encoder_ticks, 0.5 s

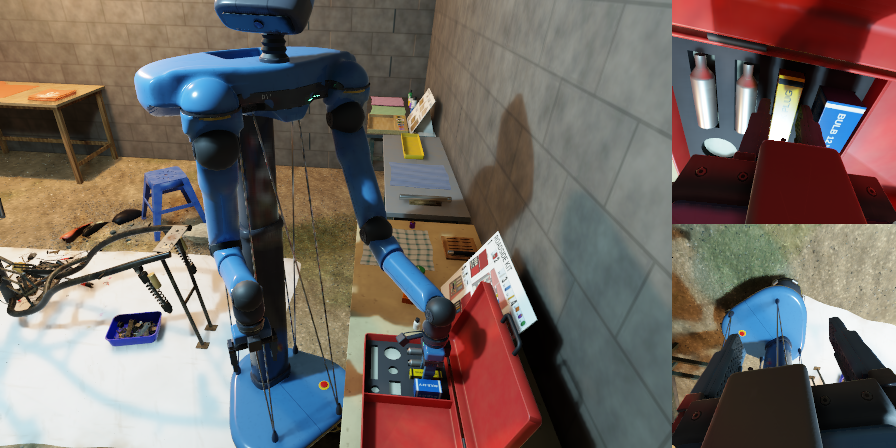R joints 18 -20 127 0 -106 2, 299 -285 94, 0 0 -100, -34 -94 0, 94. L joints -14 31 55 1 -87 58, 600 81 40, -1 -1 -100, 70 -72 0, 30. Torso joints 801. Base. Camera 1003 -642 980, -64 58 -51, 66 75 2
2253,1816,3496,2049,837,2071,94,1885,2404,2673,2056,1064,2712,30,801,0,0,2048

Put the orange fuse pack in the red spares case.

2252,1815,3497,2049,837,2072,94,1924,2279,2972,2055,890,2653,30,801,0,0,2048
